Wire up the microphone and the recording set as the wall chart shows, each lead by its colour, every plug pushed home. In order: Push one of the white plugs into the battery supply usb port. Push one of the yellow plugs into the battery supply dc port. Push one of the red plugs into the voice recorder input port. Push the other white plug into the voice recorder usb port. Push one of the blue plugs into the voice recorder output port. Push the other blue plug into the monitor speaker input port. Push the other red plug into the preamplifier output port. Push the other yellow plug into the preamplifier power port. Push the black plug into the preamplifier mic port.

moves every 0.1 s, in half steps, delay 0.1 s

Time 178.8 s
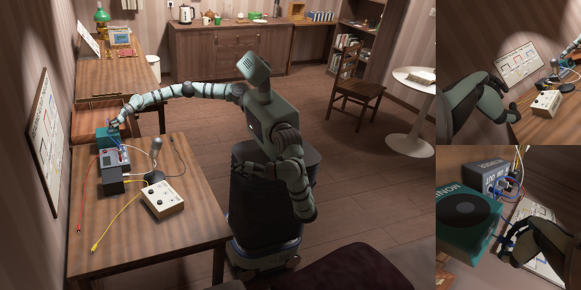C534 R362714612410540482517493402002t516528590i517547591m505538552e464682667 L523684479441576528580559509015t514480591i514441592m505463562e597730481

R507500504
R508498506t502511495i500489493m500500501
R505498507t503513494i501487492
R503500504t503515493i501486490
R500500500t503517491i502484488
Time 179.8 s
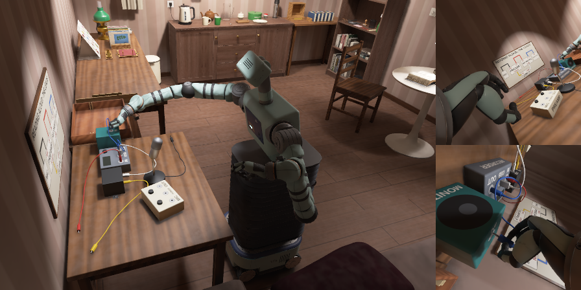C534 R362715612410540482517493402001t516529590i516547591m505538553e464683666 L523684479441575528580559509015t514480591i514441592m505463562e597730481

R507498504
R508500506
R508500506
R504502504
R502504501
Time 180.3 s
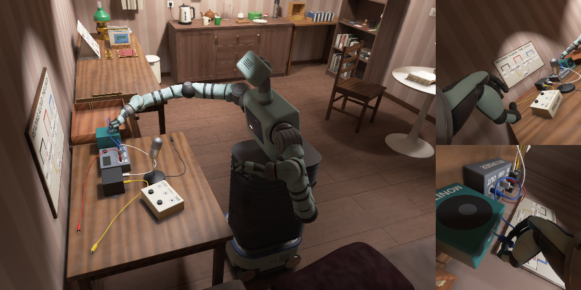C534 R363715612410540482517493402001t517529590i516547591m505538553e464683667 L523684479441575528580559509015t514480591i514441592m505463562e597730481

hold
hold
hold
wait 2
R502498501
R502494501t502518490
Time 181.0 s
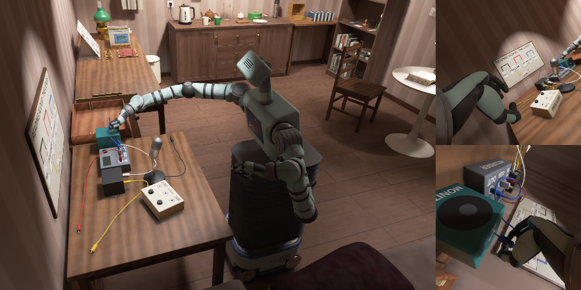C534 R362715612410540482517493402001t517529590i516547591m505538553e464683667 L523684479441575528580559509015t514480591i514441592m505463562e597730481

R498490504
R497488505t501516491
Rt500512494i503487491m500500499
R504494502t500508497i502491494
Rt500507498
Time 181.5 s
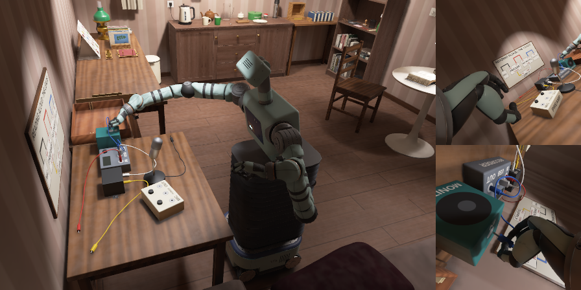C534 R362713613410540482517493402001t517529590i516547591m505538552e464682666 L523684479441576528580559509015t514480591i514441592m505463562e597730481

hold
Rt500508497
hold
R504496502
hold
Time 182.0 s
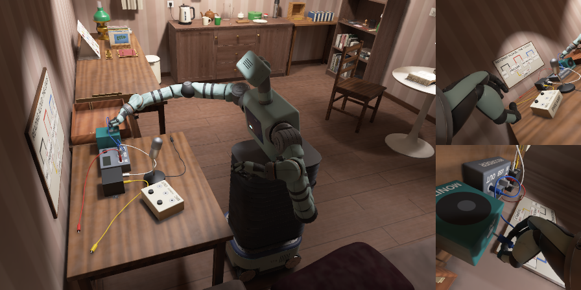C534 R361713613410540482517493402002t517528591i516547591m505538552e464682666 L523684479441576528580559509015t514480591i514441592m505463562e597730481

hold
hold
R502498501
R502500501
R502504501
